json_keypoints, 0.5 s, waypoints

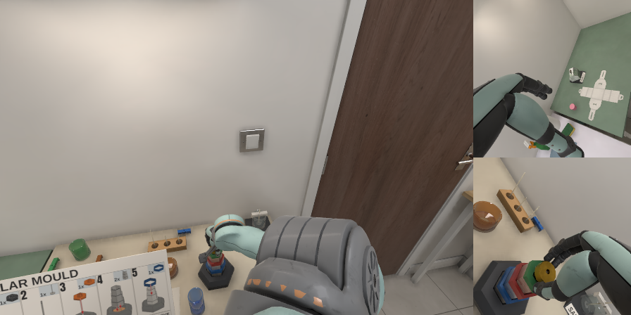R 264 -471 143, -1 -1 -100, 77 -64 0, 32, tips 12 17 105, 20 61 106, 6 61 105. L 307 471 596, 0 0 -100, -100 0 0, 81, tips 13 10 103, 18 -89 104, 3 -90 105. Base. Head -67 33. Camera 26 -80 787, 32 -77 -55, -92 -39 0
{"right": {"points": [265.0, -469.9, 263.1, 244.0, -454.4, 143.2, 283.4, -487.6, 143.1], "thumb": [12.3, 17.1, 104.6], "index": [20.3, 61.3, 105.5], "middle": [5.7, 61.2, 105.3]}, "left": {"points": [306.9, 471.0, 716.3, 256.6, 470.9, 596.3, 357.2, 470.7, 596.4], "thumb": [12.7, 10.3, 103.3], "index": [17.8, -89.0, 104.3], "middle": [3.4, -89.5, 105.3]}, "base": [0.0, 0.0, 0.000], "head": [-1.174, 0.585]}

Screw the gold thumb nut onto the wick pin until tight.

{"right": {"points": [263.0, -470.2, 262.0, 238.0, -478.1, 142.1, 287.0, -461.7, 141.9], "thumb": [11.5, 16.9, 104.6], "index": [20.2, 60.7, 105.5], "middle": [5.6, 61.3, 105.3]}, "left": {"points": [305.5, 468.0, 717.6, 255.3, 468.2, 597.6, 355.9, 468.0, 597.6]}, "base": [-0.2, 0.0, 0.000], "head": [-1.172, 0.584]}
